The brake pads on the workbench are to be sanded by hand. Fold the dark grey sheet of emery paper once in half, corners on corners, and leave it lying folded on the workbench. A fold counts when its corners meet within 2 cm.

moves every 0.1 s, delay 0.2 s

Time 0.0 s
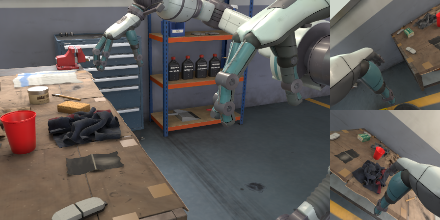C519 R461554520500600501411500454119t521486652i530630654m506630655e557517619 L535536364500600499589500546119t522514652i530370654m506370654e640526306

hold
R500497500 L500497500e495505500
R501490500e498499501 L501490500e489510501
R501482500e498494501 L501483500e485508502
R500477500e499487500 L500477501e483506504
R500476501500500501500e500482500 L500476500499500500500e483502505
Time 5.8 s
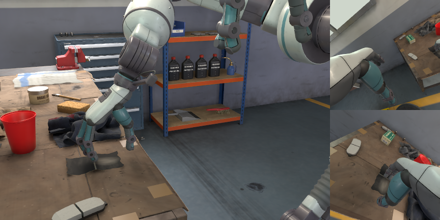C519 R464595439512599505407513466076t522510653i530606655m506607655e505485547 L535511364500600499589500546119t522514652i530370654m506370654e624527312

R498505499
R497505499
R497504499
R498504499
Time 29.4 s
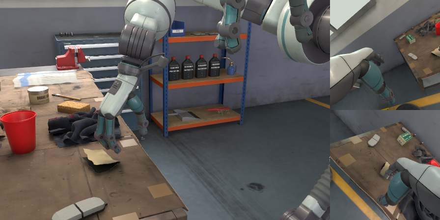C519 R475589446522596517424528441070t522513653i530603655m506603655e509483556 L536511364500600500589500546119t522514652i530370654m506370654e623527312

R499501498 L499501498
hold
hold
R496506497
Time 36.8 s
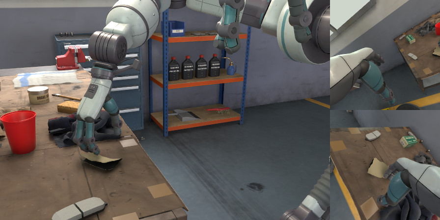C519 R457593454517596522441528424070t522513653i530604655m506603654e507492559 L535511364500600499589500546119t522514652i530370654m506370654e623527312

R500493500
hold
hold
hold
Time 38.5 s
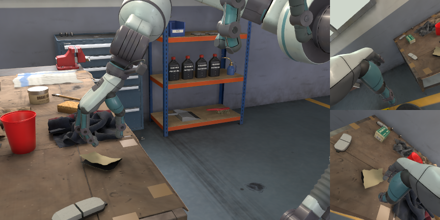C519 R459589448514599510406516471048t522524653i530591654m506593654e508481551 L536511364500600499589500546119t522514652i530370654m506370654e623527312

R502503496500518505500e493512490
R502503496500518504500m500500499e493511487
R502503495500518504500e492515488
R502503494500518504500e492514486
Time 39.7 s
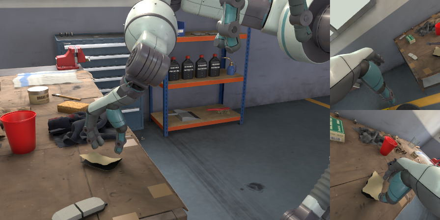C519 R461593442499600501412499547050t522523653i530593654m506593654e500495534 L535511364500600499589500546119t522514652i530370654m506370654e623527312

R500511501
R500508499
R501507499
R500505500
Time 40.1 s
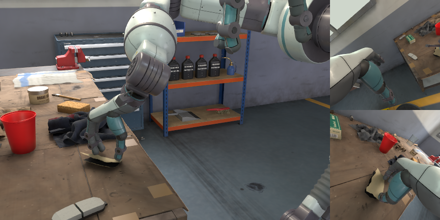C519 R461598442498600501414498551050t522523653i530593654m506593654e499500533 L535511364500600499589500546119t522514652i530370654m506370654e624527312

R500505501
hold
hold
Rt499500501
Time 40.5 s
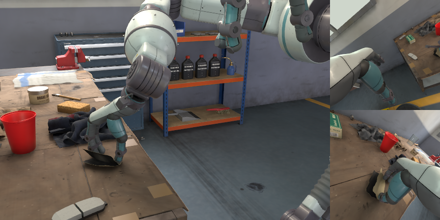C519 R461599442498600500414498551050t522523653i530594654m506593654e499501533 L536511364500600499589500546119t522514652i530370654m506370654e624527312

Ri500499501
R500504500501500500500
R500501501i500499500
R500498501
R500493500
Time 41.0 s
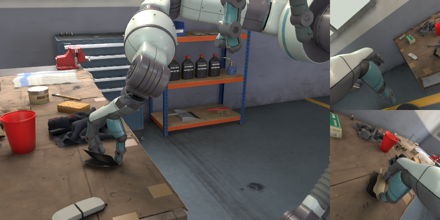C519 R461599442499600500414499551049t521523654i530593655m506593654e499501533 L536511364500600499589500546119t522514652i530370654m506370654e624527312

R501488500
R501485500
R500484500
R499486500
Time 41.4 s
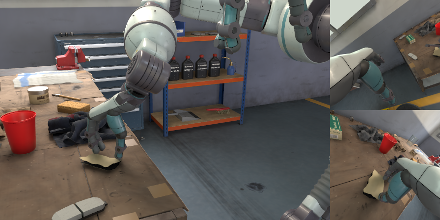C519 R461596442498600501414498551050t521523654i530593655m506593654e499499534 L535511364500600499589500546119t522514652i530370654m506370654e624527312

R499490500
R500495500
hold
R500500500
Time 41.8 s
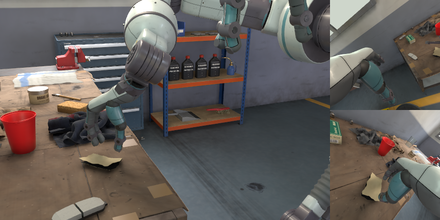C519 R461590442498600501414498551050t521523654i530593655m506593654e500496535 L536511364500600499589500546119t522514652i530370654m506370654e624527312

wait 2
R501491500t500499499i500502500m500501500e501499503
R502480501t500496499i500505500m500504500
R506469503t500492500i500508500m500508501
R511461506t500490500i500510500m500510500
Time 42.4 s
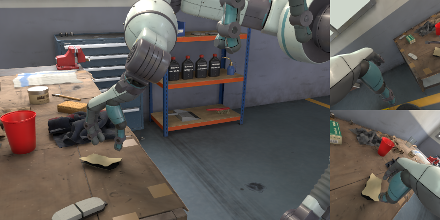C519 R461589442498600501414498551050t521523654i530593655m506593654e500495535 L535511364500600499589500546119t522514652i530370654m506370654e624527312

R516462508t500492500i500508500m500508500
R518467510e507487515
R517477509
R513486507
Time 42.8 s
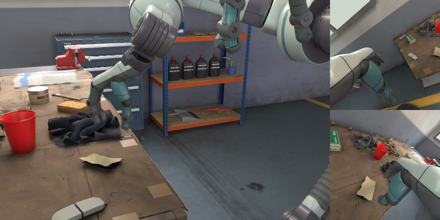C519 R464576444498600501414498551068t521514653i530603655m506603655e503488540 L536511364500600500589500546119t522514652i530370654m506370654e623527312

R507493503t501499500
hold
R500500500
hold
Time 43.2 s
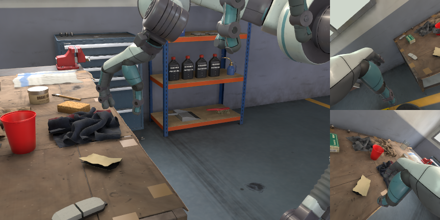C519 R471566447498600501414498551074t521511653i530605655m506605654e505485544 L536511364500600500589500546119t522514652i530370654m506370654e623527312

hold
hold
hold
hold
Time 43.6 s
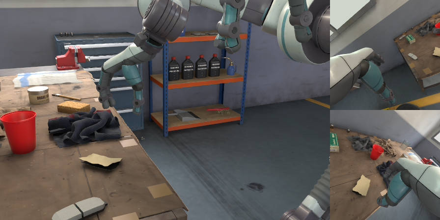C519 R471566447498600501414498551074t522510653i530605655m506605654e505485544 L535511364500600499589500546119t522514652i530370654m506370654e623527312

hold
hold
hold
hold
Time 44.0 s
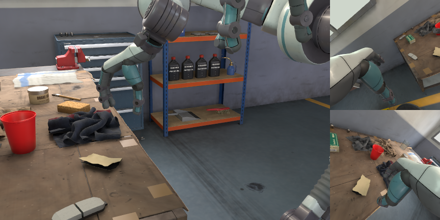C519 R471566447498600501414498551074t522510653i530605655m506605654e505485544 L536511364500600499589500546119t522514652i530370654m506370654e623527312

hold
hold
hold
hold
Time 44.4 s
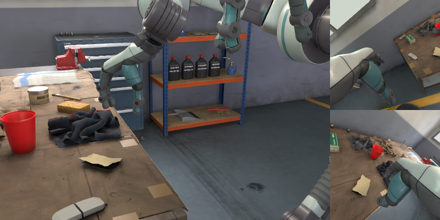C519 R471566447498600501414498551074t522510653i530605655m506605654e505485544 L536511364500600499589500546119t522514652i530370654m506370654e623527312

done
